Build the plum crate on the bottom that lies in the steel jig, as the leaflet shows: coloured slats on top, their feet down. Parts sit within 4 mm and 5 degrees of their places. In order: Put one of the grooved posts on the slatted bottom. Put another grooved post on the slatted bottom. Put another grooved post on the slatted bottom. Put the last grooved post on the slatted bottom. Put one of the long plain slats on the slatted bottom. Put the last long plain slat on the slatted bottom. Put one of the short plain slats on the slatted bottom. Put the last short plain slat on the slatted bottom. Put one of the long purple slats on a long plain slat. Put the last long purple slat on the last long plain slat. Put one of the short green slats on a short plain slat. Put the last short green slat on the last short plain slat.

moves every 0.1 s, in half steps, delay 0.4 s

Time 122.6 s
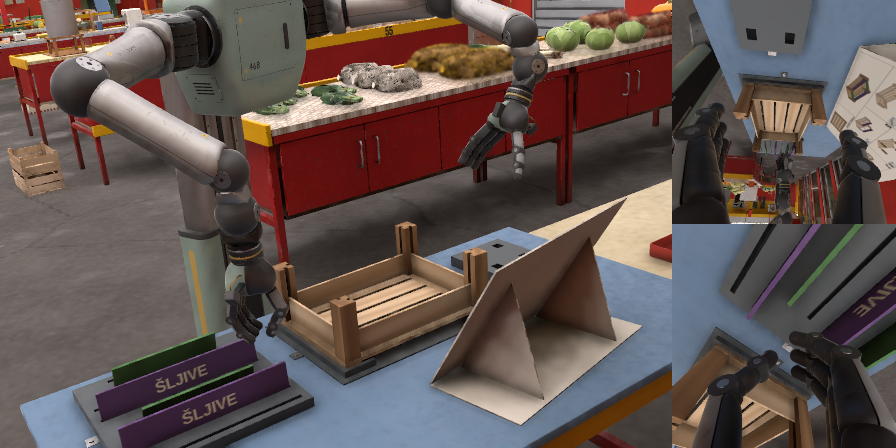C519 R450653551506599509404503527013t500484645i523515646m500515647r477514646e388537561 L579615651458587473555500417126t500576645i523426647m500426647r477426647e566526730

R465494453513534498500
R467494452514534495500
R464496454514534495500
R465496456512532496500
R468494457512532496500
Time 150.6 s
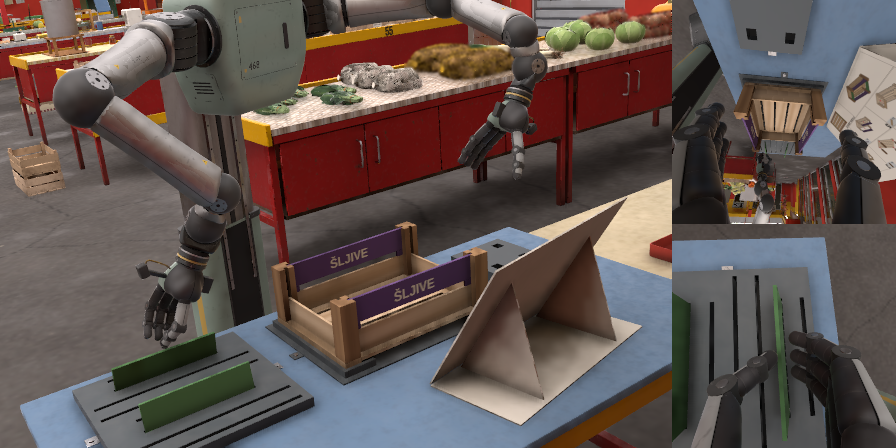C519 R403660564454586478446492584013t500483645i523515646m500515647r477514646e393543561 L579615651458587473555500417126t500576645i523426647m500426647r477426647e566526730

hold
R499498503
Rt500502500m500498500r500499500
R499498503t500505500i500496500m500495500r500495500
Rt500505500
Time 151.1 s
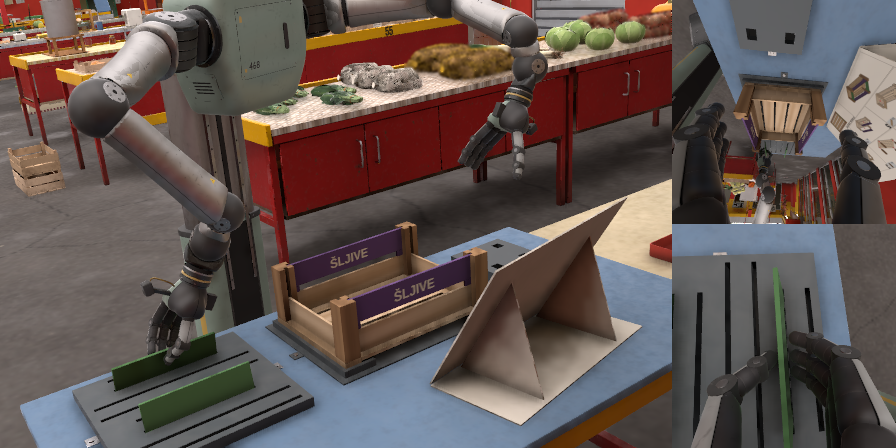C519 R403667564454586478446492584013t500483645i523515646m500515647r477514646e396546561 L580615651458587473555500417126t500576645i523426647m500426647r477426647e566526730

Rt500505500m500495500r500495500
Rt500505500i500496500m500495500r500495500
Rt500501500i500496501m500495500r500500499
Rm500500499
Rt500500499i500495500r500500499
Rt500508497i500498498m500495498r500496499
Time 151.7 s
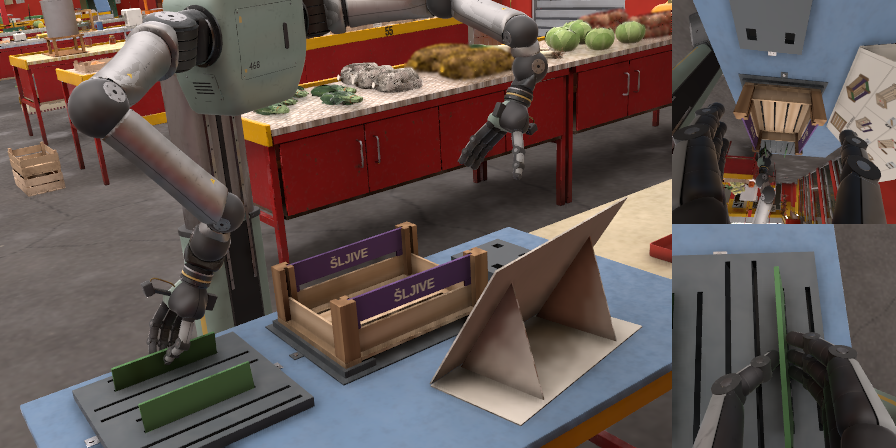C519 R403667564454586478446492584004t500488645i523511646m500510647r477510647e396546561 L580615651458587473555500417126t500576645i523426647m500426647r477426647e566526730

Rt500518491i500493496m500489496r500491497
Rt500526486i500489494m500485495r500487495
Rt500527484i500487493m500485493r500486494
R499494503t500526485i500487494m500484493
R499472503
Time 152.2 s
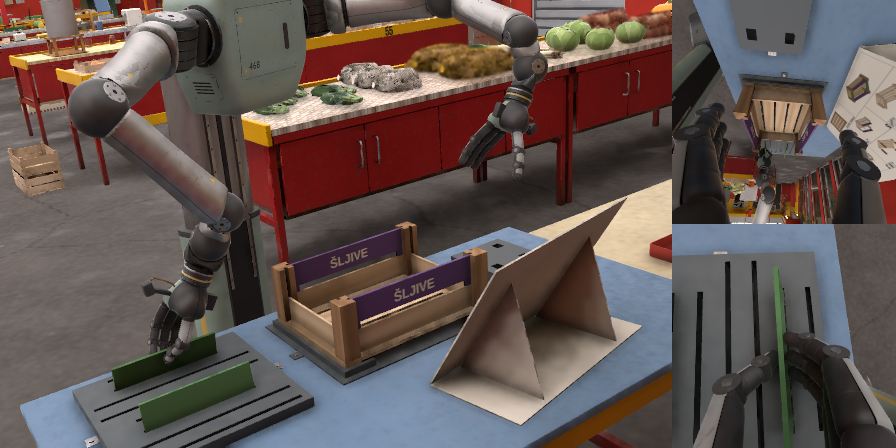C519 R403667564454586478446492584002t500488645i523508647m500508646r477509646e396546561 L580615651458587473555500417126t500576645i523426647m500426647r477426647e566526730

R501450502
R513434505500496500500
R530430511500490500500
R558438521500482500500e544482489
R584450527498476501500e597478482
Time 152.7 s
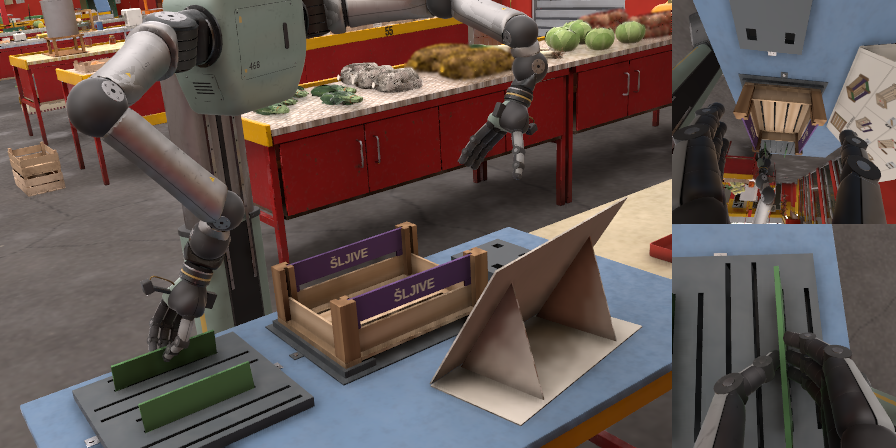C519 R404661564454586478446492584000t500490645i523508646m500508647r477508646e393543561 L580615651458587473555500417126t500576645i523426647m500426647r477426647e566526730

R595452529499472503500e628466485
R595452529499472503500e632452491
R591452530498474501500e626452503
R589452531500474500500e619452515
R589454531501472502500e624442529
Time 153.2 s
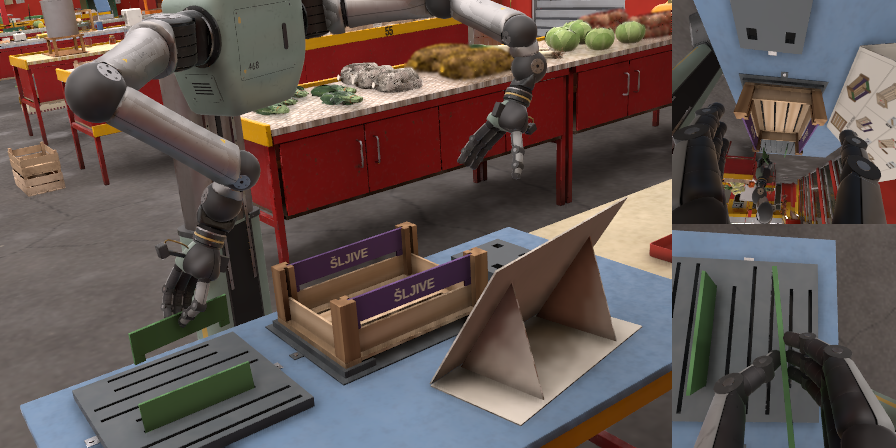C519 R418647568459587472433493574000t500490644i523508646m500508647r477508646e407536558 L579615651458587473555500417126t500576645i523426647m500426647r477426647e566526729

R592456531500472500500e626428542
R593458533500472500500e617430553
R594462535500472500500e599444556
R593470540500472500500e582466553
R593476543500470500500t500524486m500483492r500486494e581466561
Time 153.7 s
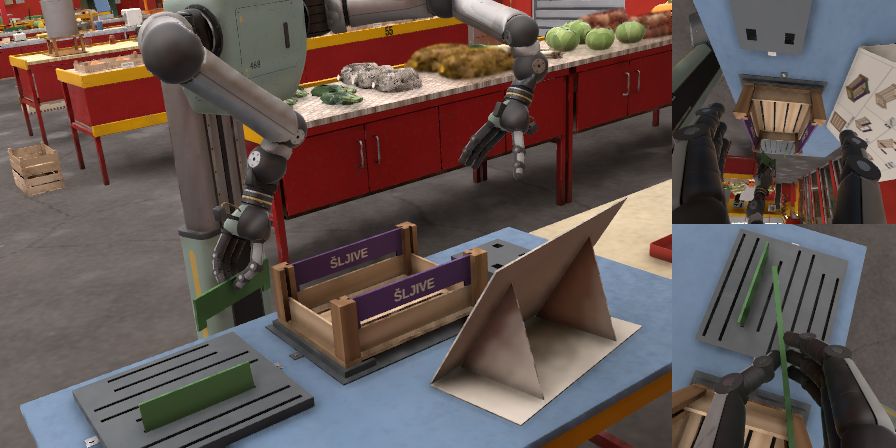C519 R444635576467586462416492554000t500490644i523508646m500508647r477508646e441520564 L580615651458587473555500417126t500576645i523426647m500426647r477426647e566526730

R592482549500470500500e580470567
R591488551500470500500e569486562
R591494554502470499500e559500557
R589498555502470499500e554504557
R589498555500470500500
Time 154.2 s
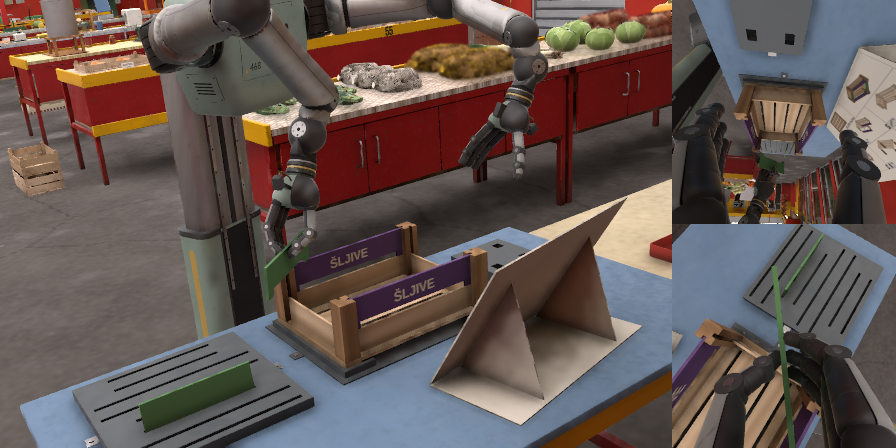C519 R474626587480586453404492527000t500490644i523508646m500508647r477508646e465509581 L580615651458587473555500417126t500576645i523426647m500426647r477426647e566526730

R589498555500468500500
R586500555502468499500
R587500556502470499500
R589498555499470498500
R589498555499468498500
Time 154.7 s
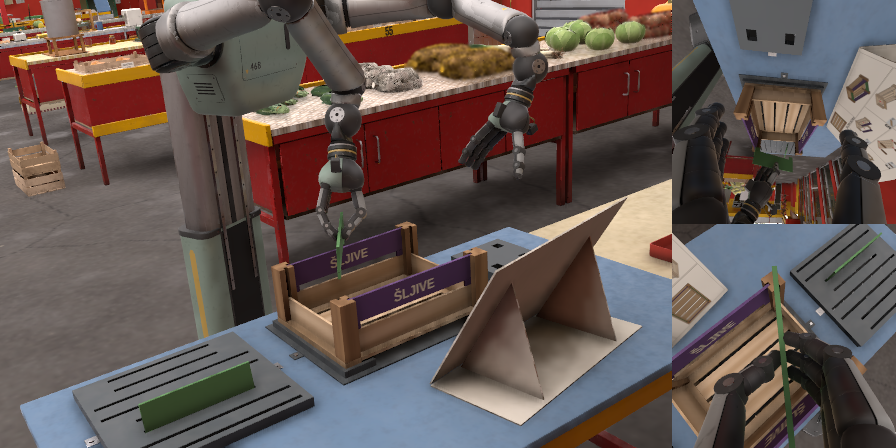C519 R497626601492586450400491501000t500490644i523508646m500508647r477508646e480509597 L580615652458587473555500417126t500576645i523426647m500426647r477426647e566526730

R589500555502468499500e528504558
R586500555502470499500e523512547
R585498553501470497500e521520544
R577500549501472497500
R558504535500478500500
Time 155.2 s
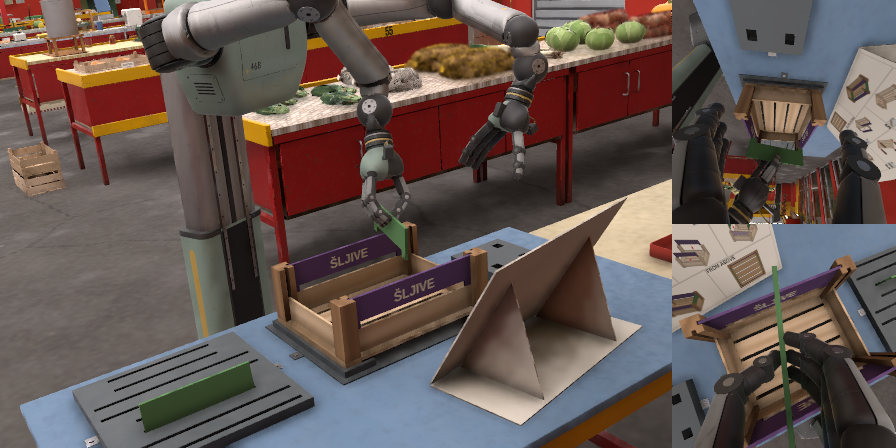C519 R522626616507586450404491472000t500490644i523508646m500508647r477508646e489511613 L580615652458586473555500417126t500576645i523426647m500426647r477426647e566526730

R532508522500488500500e509522516
R514506510501494497500e504518502
Re501508497
hold
hold
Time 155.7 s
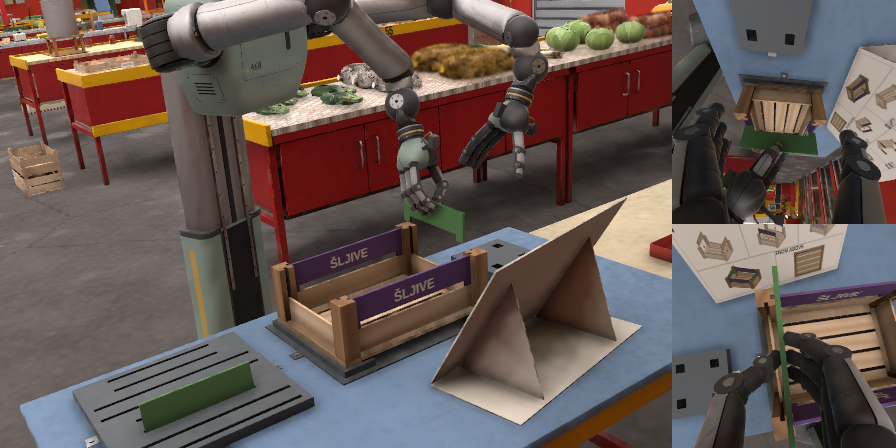C519 R544627629518586453414491450000t500490644i523508646m500508647r477508646e494516623 L580615652458586472555500417126t500576645i523426647m500426647r477426647e566526730

hold
hold
hold
R494498499
Rt500524487m500482491r500486493
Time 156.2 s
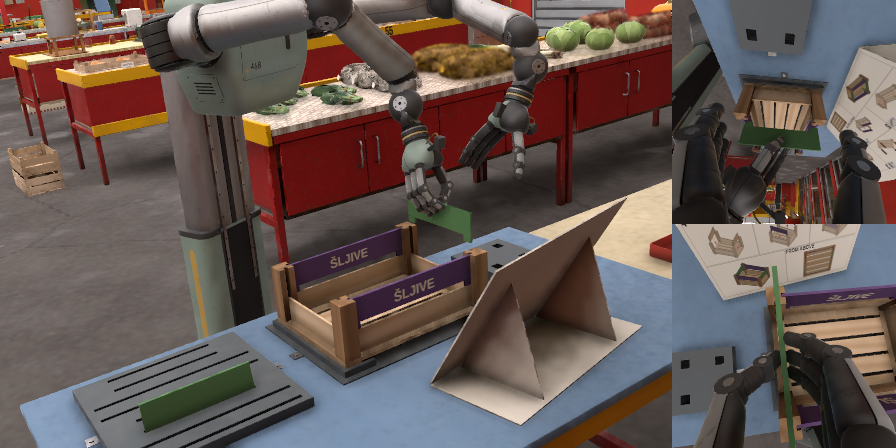C519 R544627629520586453414492449000t500490644i523508646m500508647r477508646e494516622 L580615652458586473555500417126t500576645i523426647m500426647r477426647e566526730

hold
hold
hold
hold
hold
R494502502502498499500
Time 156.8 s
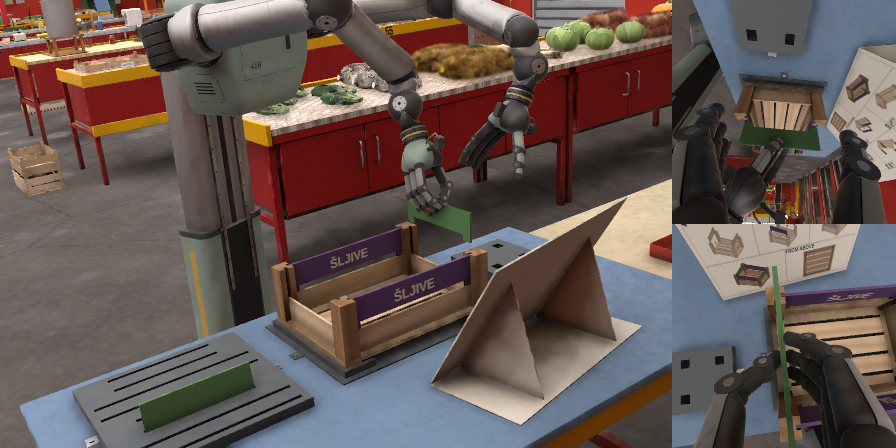C519 R544627629520586453414492449000t500490645i523508646m500508647r477508646e494516622 L580615652458586473555500417126t500576645i523426647m500426647r477426647e566526730

R492506503505498497500
R492508503505498497500
R494510502504498495500
R496512501e499518488
R497514499e500526490
R497514499e502526496
R496514501e501526494
R497516499
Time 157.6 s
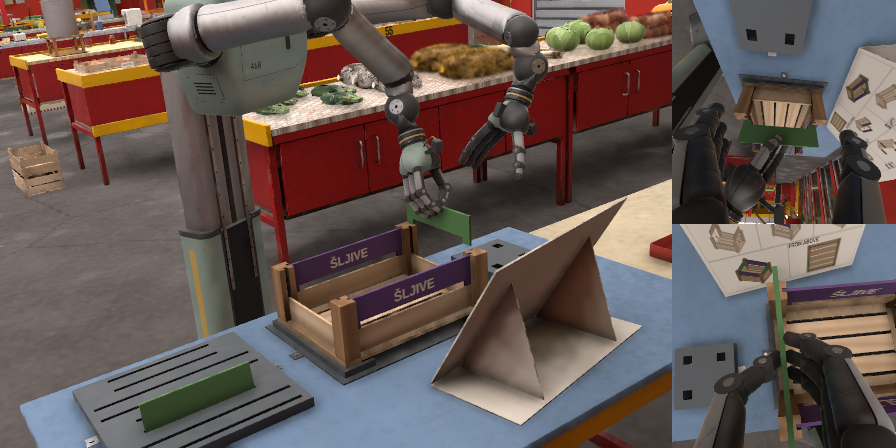C519 R543630630523587456415496447000t500490645i523508646m500508647r477508646e493518619 L580615652458586473555500417126t500576645i523426647m500426647r477426647e566526730

R496516498
R496510501t500523488r500485493
hold
hold
hold
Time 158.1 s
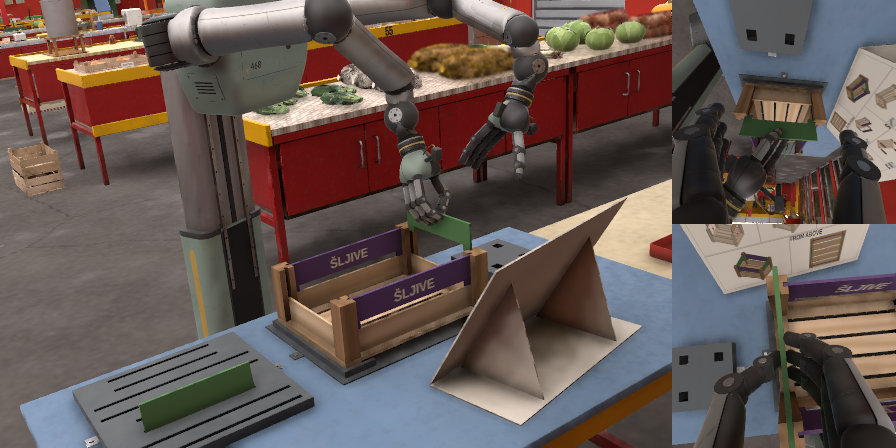C519 R543635630523587456415496448000t500490645i523508646m500508647r477508646e493524618 L580615652458586473555500417126t500576645i523426647m500426647r477426647e566526730

R499516498
R499538498e503542501
R497548499e499558496 Le499502491
R497548499500502500500e498556497
R497536499e498540501
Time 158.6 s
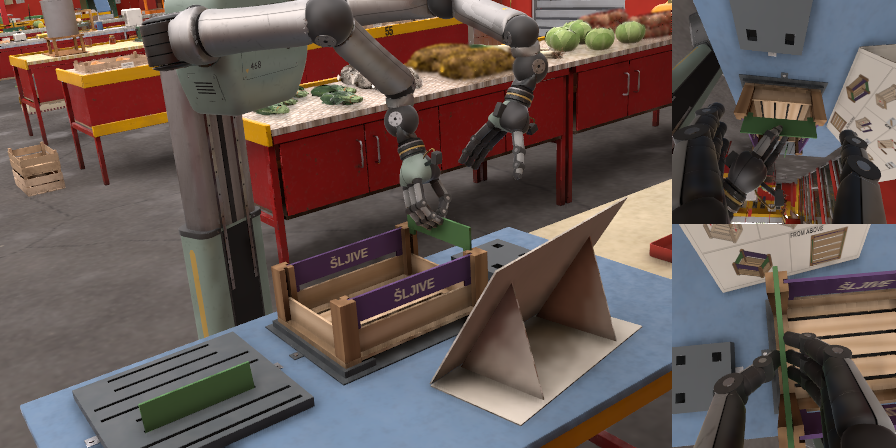C519 R543637630523587456415496448000t500490645i523508646m500508646r477508646e494525618 L580615652458586473555500417126t500576645i523426647m500426647r477426647e566526730

R496522501e498526501
R496510501e498514497
Rm500481490e498510497
hold
R497498499
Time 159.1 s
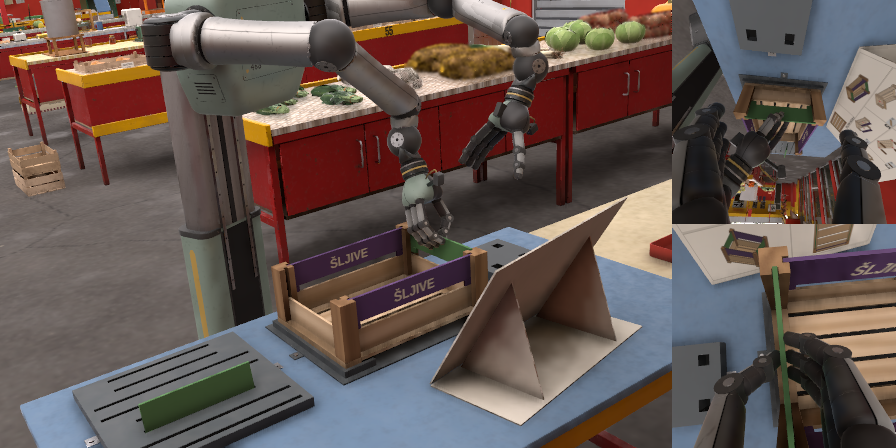C519 R543648630522587456414496448000t500490645i523508646m500508646r477508646e493537618 L580615652458586473555500417126t500576645i523426647m500426647r477426647e566526730

Rt500518492i500491496m500486493r500489495
Rt500506498i500497499m500495498r500496499
Rt500499500i500501500m500501500r500501500
hold
Ri500501500
Rt500500499m500500499r500501499
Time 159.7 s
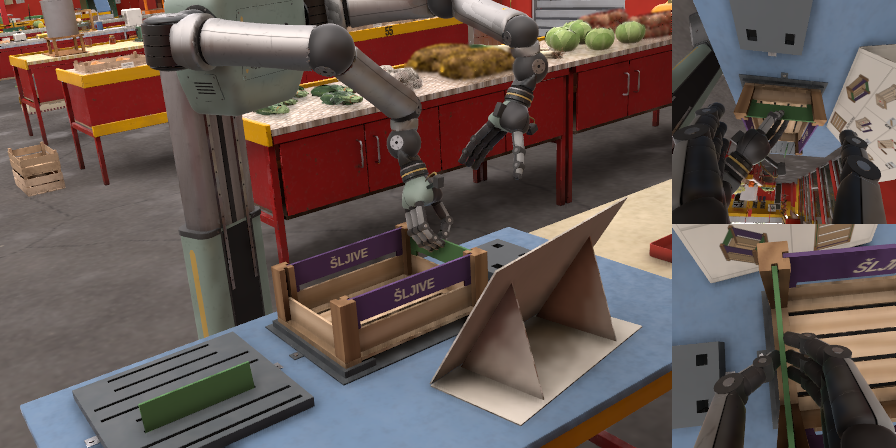C519 R543648630523587456415496448002t500489645i523509647m500509647r477509647e493538618 L580615652458586473555500417126t500576645i523426647m500426647r477426647e566526730

Rt500497499i500503499m500503499r500503499
Rt500495500i500505500m500506500r500505500
Rt500495500
Rt500498500m500503500
R497494499m500501500
R496474498
R488452494500502500500
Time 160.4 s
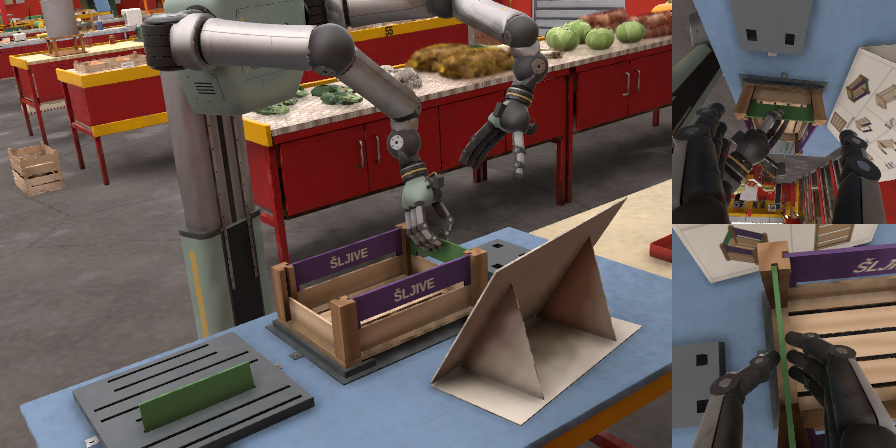C519 R543649630523587456414496448010t500485645i523513646m500513646r477513646e493538618 L580615652458586473555500417126t500576645i523426647m500426647r477426647e566526730

R466450475500512500500
R441460453500522500500e485466457
R425472437500526500500e482460456
R416480431501530502500e481450462
R414488431499532503500e478460461
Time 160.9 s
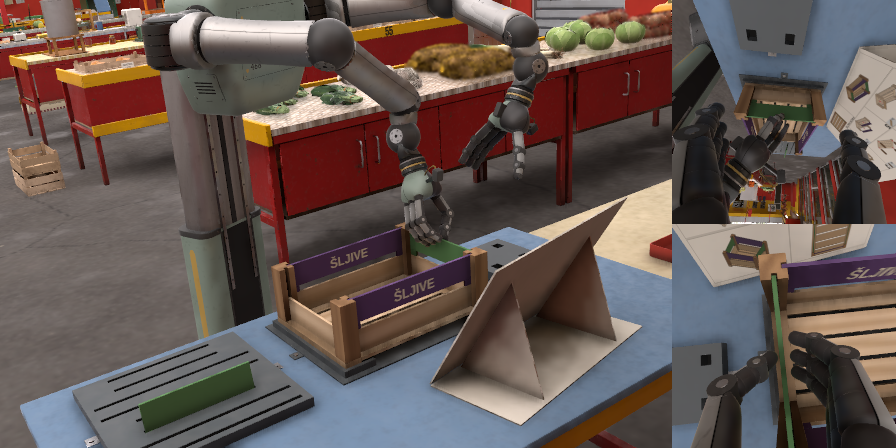C519 R542642629522587456414496450014t500484645i523514647m500515646r477515646e492532614 L580615652458586472555500417126t500576645i523426647m500426647r477426647e566526730

R416490431499532503500e472478452
R415494430499532503500e465490442
R415498430500532500500e461492444
R412502429500532500500e459500443
R414504431499532503500e451502439
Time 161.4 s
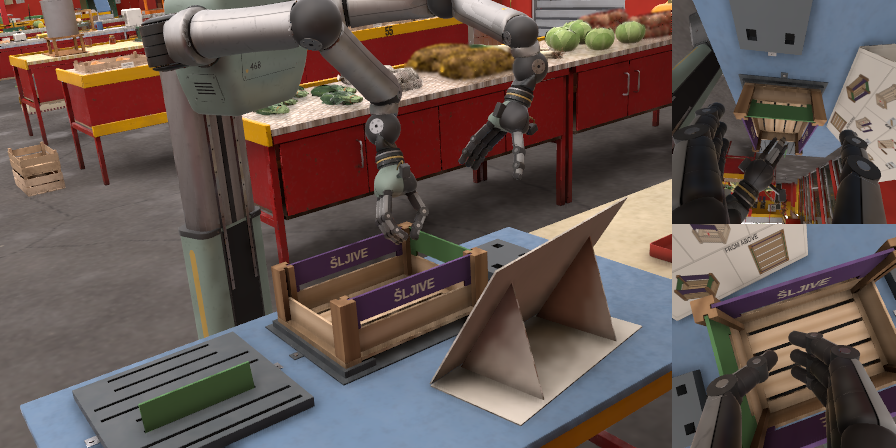C519 R519636610507587452403496477014t500484645i523514647m500515646r477515646e486522601 L580615652458586473555500417126t500576645i523426647m500426647r477426647e566526730

R416506431499532503500e451504444
R416510431499530503500e448506446
R416510431500530500500e440504444
R414516431500532500500e437506447
R416516431500532500500e433510449
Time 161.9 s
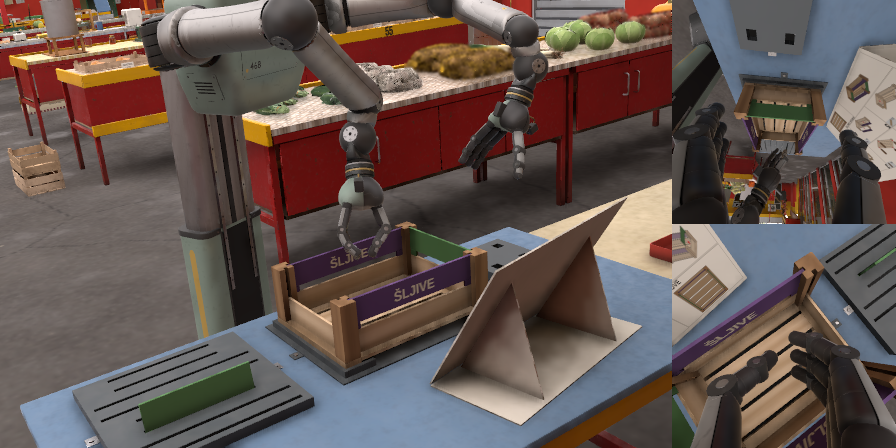C519 R498637593494587452400495504014t500484645i523514647m500515646r477515646e473521585 L580615652458587473555500417126t500576645i523426647m500426647r477426647e566526730

R416516431501530502500e427518451
R416518431501530502500
R419518432500530500500
R418518430498532501500
R417518433499530503500e424520470
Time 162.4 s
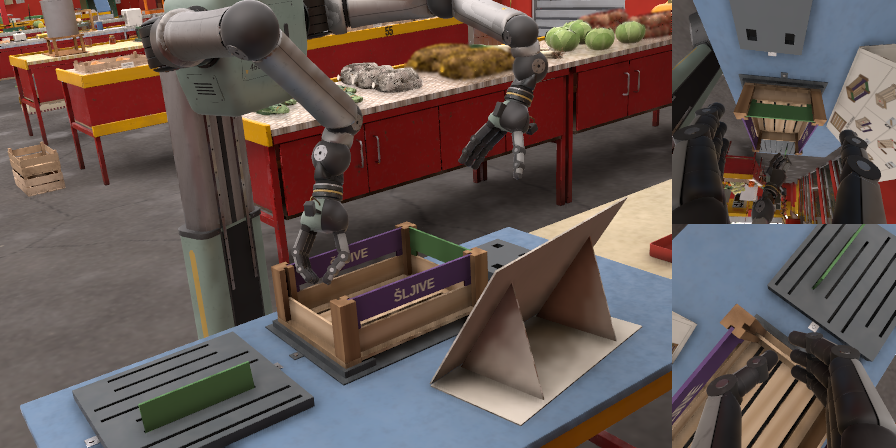C519 R475641574479587456406494533014t500484645i523514647m500515646r477515646e455523570 L580615652458586473555500417126t500576645i523426647m500426647r477426647e566526730

R417518433501530502500e417526472
R417518433500530500500e415526476
R416518431500530500500e417532485 Le498502489
R417518433500530500500e423532490
R421516435498530501500e441522495
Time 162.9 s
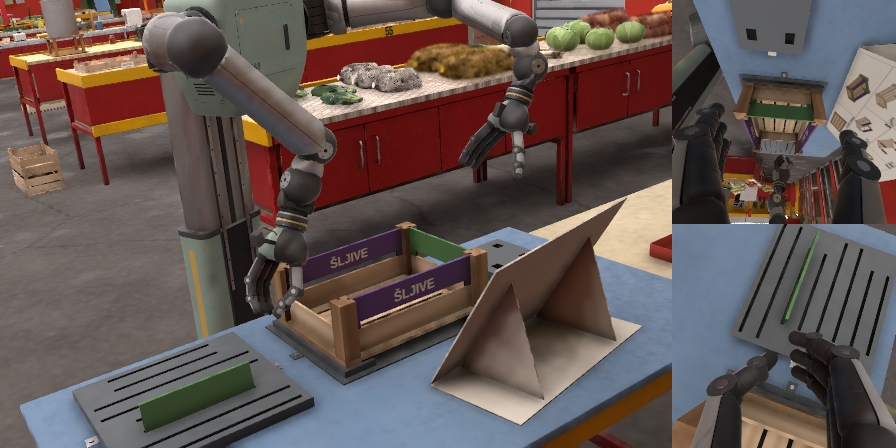C519 R453646555466587464419492558014t500484645i523514647m500515646r477515646e432527561 L580615651458587473555500417126t500576645i523426647m500426647r477426647e566525730

R428516441498528501500e448528499
R449516457500520500500
R467518477500510500500
R487512492498504501500
R497502499
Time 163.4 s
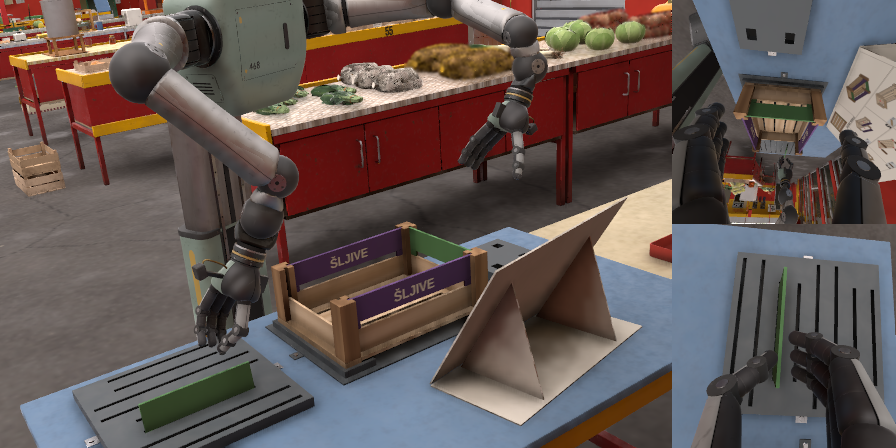C519 R431651536457587475439492579014t500484645i523514647m500515646r477515646e412535558 L579615651458587473555500417126t500576645i523426647m500426647r477426647e566526730

hold
hold
hold
hold
R498498501
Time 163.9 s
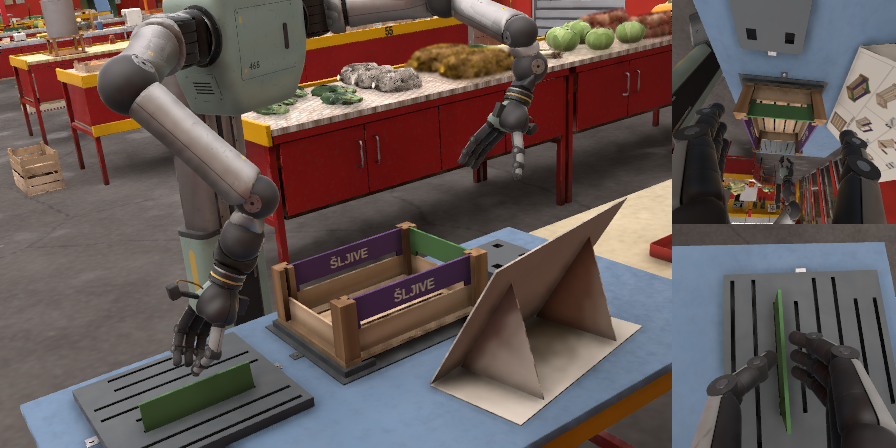C519 R425655531454586479446492583014t500484645i523514647m500515646r477515646e411537558 L580615651458587473555500417126t500576645i523426647m500426647r477426647e566526730

R499502503
R499518503e504518502
R501536504499500498500e512534504
R499540503e515532504
R501536502
R499530503
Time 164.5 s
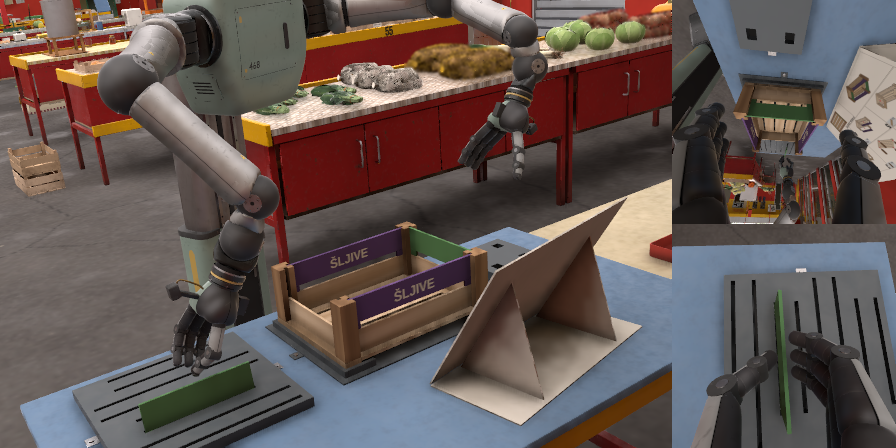C519 R425656531454586478445492583014t500484645i523514647m500515646r477515646e411539559 L580615651458587473555500417126t500576645i523426647m500426647r477426647e566526730

R501524504
R499512503e505516504
hold
R497498502
Rt500501500i500498500m500499500r500499500
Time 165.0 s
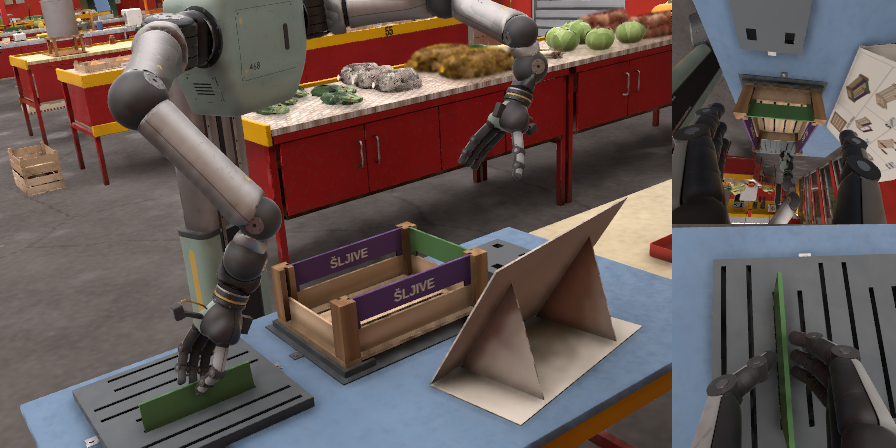C519 R425666531455586478445492583014t500484645i523514647m500515646r477515646e414545560 L580615651458587473555500417126t500576645i523426647m500426647r477426647e566526730

Rt500505500i500495500m500495500r500496500
hold
Rt500505500i500495500m500495500r500496500
Rt500500501i500495500m500495500r500496500
Rt500499500i500500499m500495500r500496501
